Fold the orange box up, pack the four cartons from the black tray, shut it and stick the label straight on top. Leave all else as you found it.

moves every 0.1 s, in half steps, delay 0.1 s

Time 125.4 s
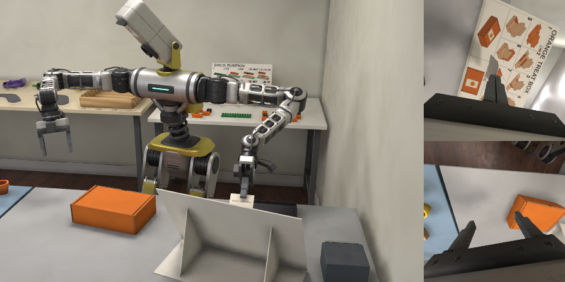C521 R357664644513596477598491517085e333612727 L526671571485549414491413452000e583615664

L380502547497504501500
L381500545497504501500
L383500546497504501500
L383500546497504501500
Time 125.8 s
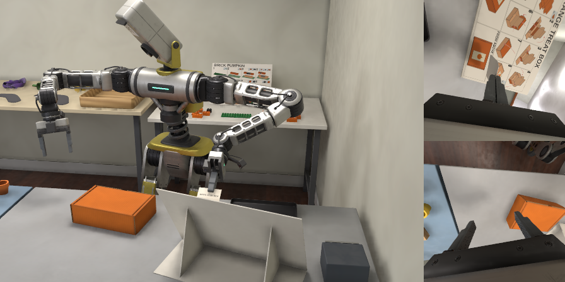C521 R357664644513596477598491517085e333611727 L500671581481547414490412454000e574614642

L381500545498504499500
L381500545498504499500
L380500547497504501500e358540415
R503502497 L382500547497504501500e348542437
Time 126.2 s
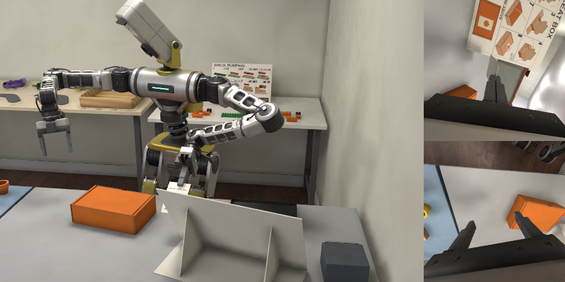C521 R357664644513596477598491517085e333611727 L474671591478545414489411456000e550620617

R523508471491490501500 L380500547498504499500e351542458
R550518439485478500480 L380500547498504499500e355540477
R574524414478470499500 L380500547497504501500e359536494
R584528401477466499466 L380500547497506501500e368532509
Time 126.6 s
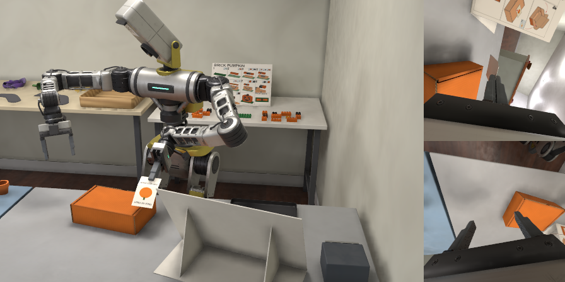C521 R363666638515595473597492525073e333612721 L449671602476544413488410458000e518629607

R584528399475464498500 L384502546497506501500e378526520
R583526403474466495476 L391504542497506501500
R572522418478470495500 L412516532497504501500
R559516434483476495485 L438530517
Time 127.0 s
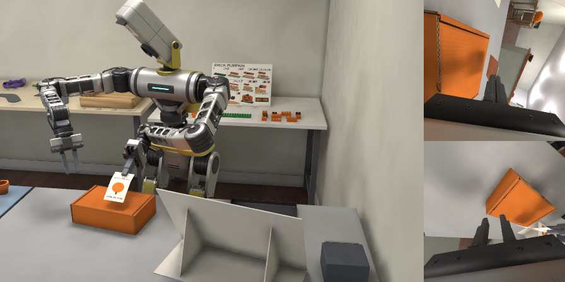C521 R381672616525589461587497550015e336618702 L424671612473542413488409460000e491635611

R534508460488486497500 L469524506
L490510502
hold
L500500500500502500500
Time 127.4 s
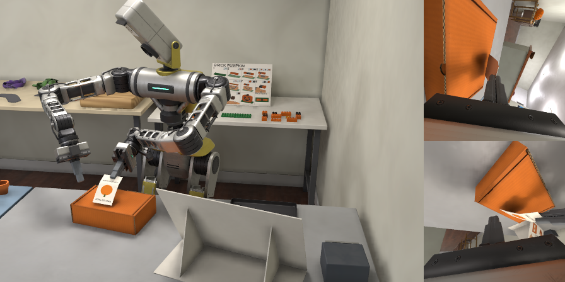C521 R389674607531585457580500560000e339621695 L415675614472541413488409461000e484639615

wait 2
R500500500
hold
R501500498
R498500495 L498500495 B498500500
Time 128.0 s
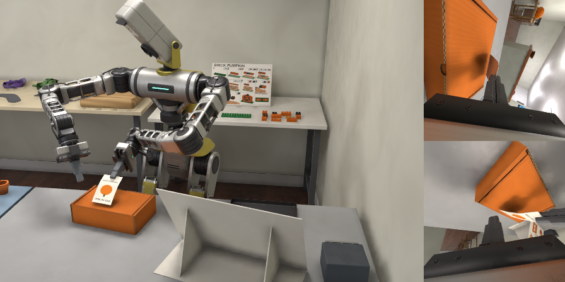C521 R388674607531585457580500560000e339621695 L415675614472541413487409461000e484638615

R496500489e501490494 L496500489 B495500500
R495500487e505496489 L495500487 B492500500
R494498482e506498487 L494500482 B490500500
R492500479e506500485 L492500479 B488500500
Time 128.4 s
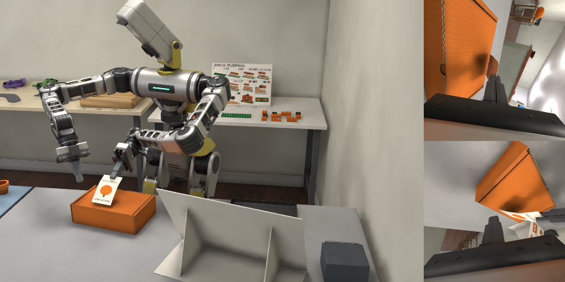C521 R388674607531585457580500560000e340621695 L415675614472541413487409461000e485638616

R489500476 L491500475 B487500500
R489500476 L489498474 B486500500
R489500474 L489500474 B485500500
R489500474 L488500473 B485500500
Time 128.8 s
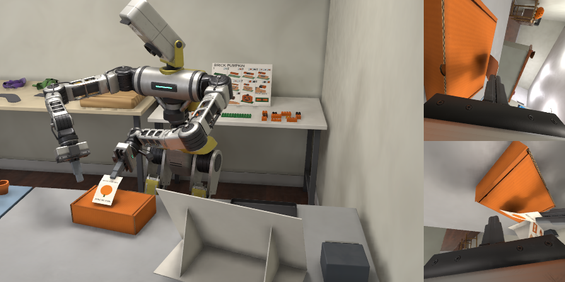C521 R388674607531585457580500560000e344621697 L415675614472541413487409461000e488637621

R489500474 L489500474e500488496 B486500500
R489500474 L491500476 B487500500
R491500476 L490500478 B488500500
R493500482 L493500482 B489500500
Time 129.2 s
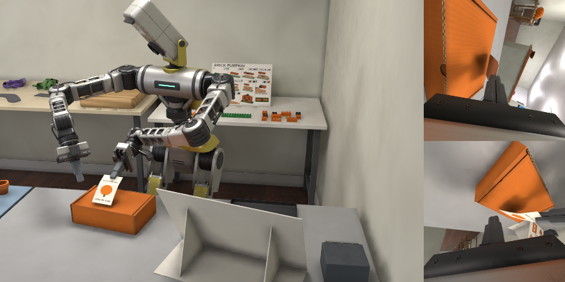C521 R389674607532585457580500560000e348621699 L415676614472541413487409461000e491635626

R495500487 L495500487 B492500500
R495500491 L495500491 B495500500
R496500494 B497500500
L499500497
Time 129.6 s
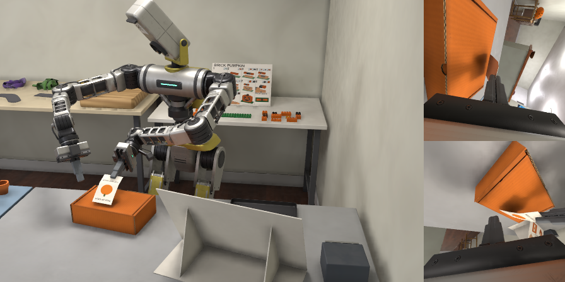C521 R389674607531585457580500560000e351622700 L415675614472541413487409461000e492634629

hold
hold
hold
R500500500
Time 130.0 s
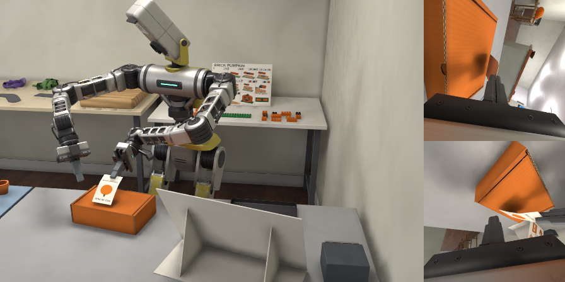C521 R389674607531585457580500560000e351622700 L415675614472541413487409461000e492634629

hold
hold
R524508491 L502516505
R548516479 L504534511500502500500
R566524472 L506540511
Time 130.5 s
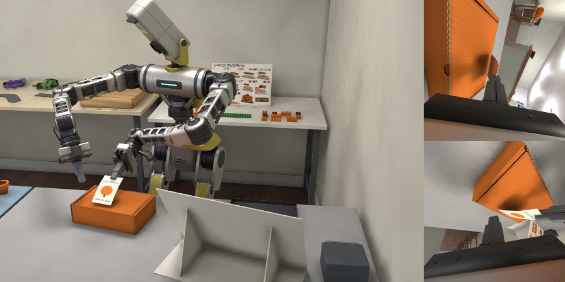C521 R392676606532585457580500560000e352622699 L415678615472541413487409461000e492635629

R572528468 L504536511
R568538473 L503534512
R557546479 L502532510
R541544485e528514475 L501530507
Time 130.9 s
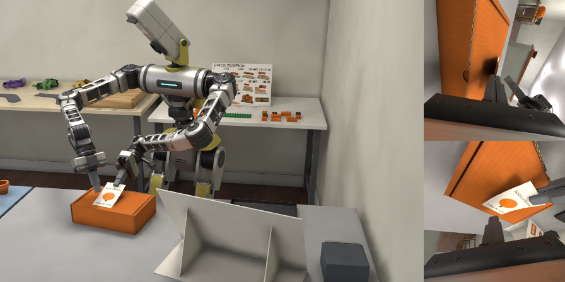C521 R408684599531585457580500560000e362627688 L417687618471541413487409461000e492641632

R528540490 L502526505
R515534496 L503516503
R504532500 L501504503
R500518500 L499494502
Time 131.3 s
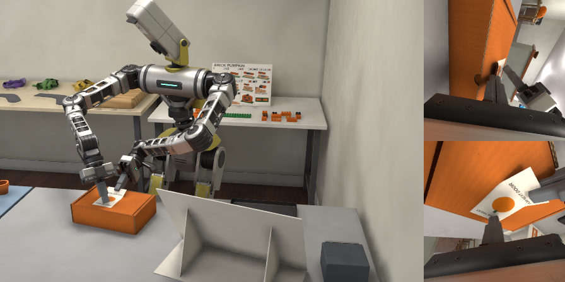C521 R412691598531585457580500559000e365630685 L417690618471541414487409461000e492643633

L499488502500500500514
L502484510
L506486522e496494500
L511484541e493496501
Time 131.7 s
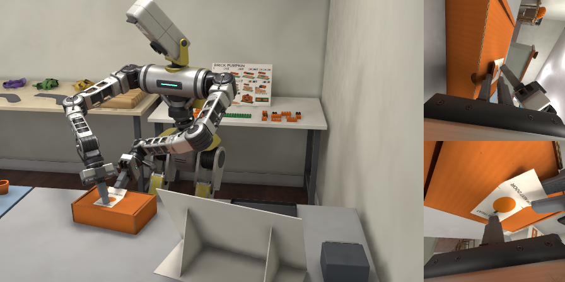C521 R412691598532584457580500560000e365630686 L417688619471541414487409461014e492642632

R498508499 L521480544504500500500e501498498
R498496499 L549464532528498490500e538480477
R500482504 L579444510551498483523e581458458
R511480531 L601446482551500483500e619450455
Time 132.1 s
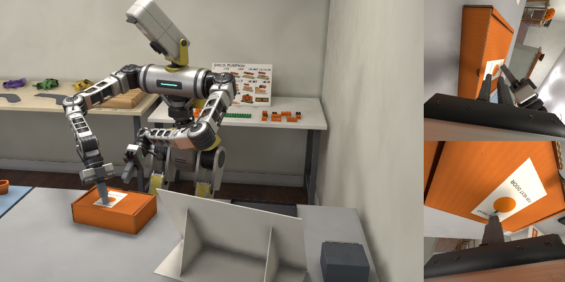C521 R412691598531585457580500559000e365630686 L425682627474554420483416449015e495640631

R519492558 L614458457540500487522e642450467
R513514545 L617466439535500489500e652450487
R506528516 L617470435533500490513e651446504
R502522501 L617474435533500490500e639444520
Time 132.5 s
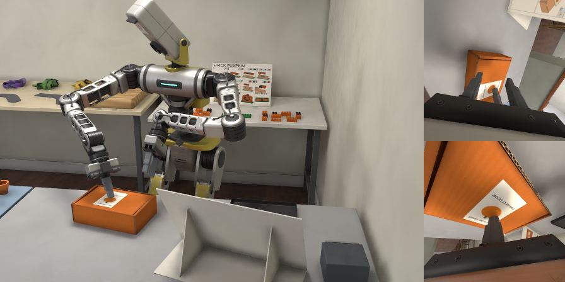C521 R415691606531585457580501559000e361629690 L449673617480578441475437426063e523630624

R500506500 L611474439531500489513
R499494502 L596476448525498491500
R501480507 L574480460520498493508
R511478535 L541488476512500497500
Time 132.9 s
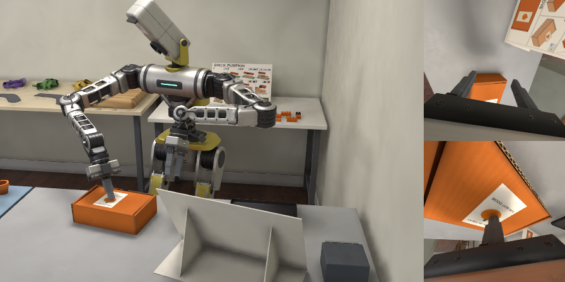C521 R415691606531585457580500559000e361629690 L472668605486590458472456415085e550619629

R520494561
R513516547
R504528517
R502522501
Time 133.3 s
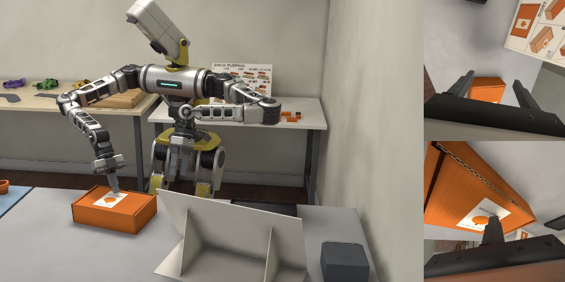C521 R417692615531585457580501559000e357630694 L475667603487591462471459413085e554618631

R503504499
R502490501
R497472501
R476448505
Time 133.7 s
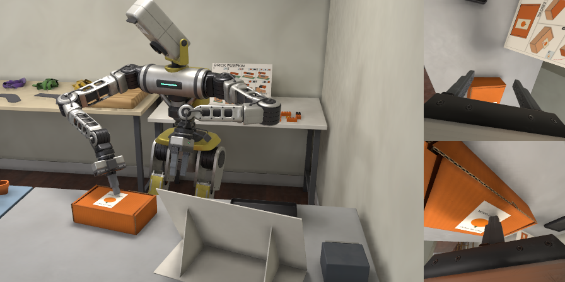C521 R418691615531585457580500559000e357630694 L475667603487591461471459413085e554618631

R452434514503502499500
R423432528506508501500e458452547
R401442538513514501516
R387456545518520503500
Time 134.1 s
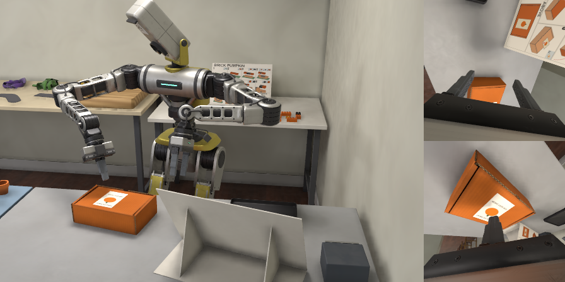C521 R405677620529586458583499556000e351622701 L475667603487591461471459413085e554618631

R380468547520522504532
R377474548521524502500
R377474548519524502520e479476560
R382476547518524503500e484474548
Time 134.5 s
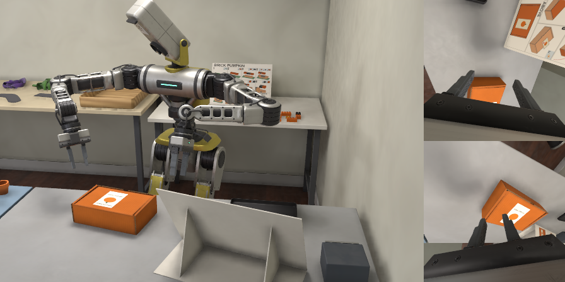C521 R379670630522592467591493541050e344616715 L475667603487591461471459413085e554618631

R387476545518522503518e488478543
R403480539516518503500
R424482531512514503512 L500498500
R460492518508508501500
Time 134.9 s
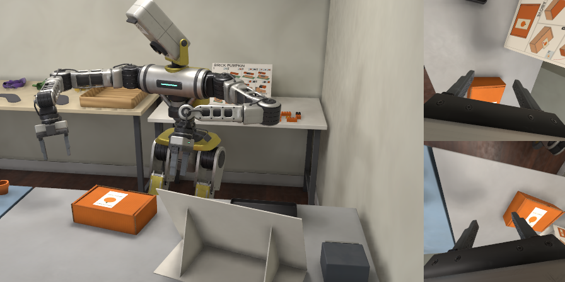C521 R357665640516596475596491526084e341612724 L475667603487591461471459413085e554618631

R487498505
hold
hold
hold
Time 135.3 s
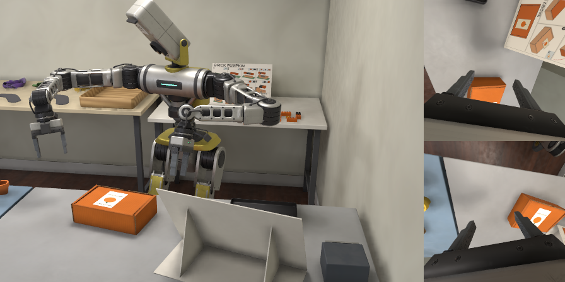C521 R353664641515596477597491523085e341611726 L475667603487591461471459413085e554618631

hold
hold
hold
hold
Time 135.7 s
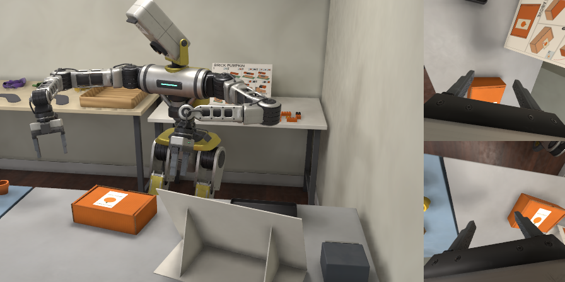C521 R353664641515596477597491523085e341611726 L475667603487591461471459413085e554618631

hold
hold
hold
hold
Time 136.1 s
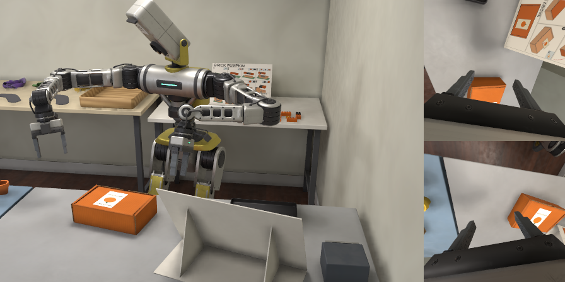C521 R353664641515596477597491523085e341611726 L475667603487591461471459413085e554618631

done
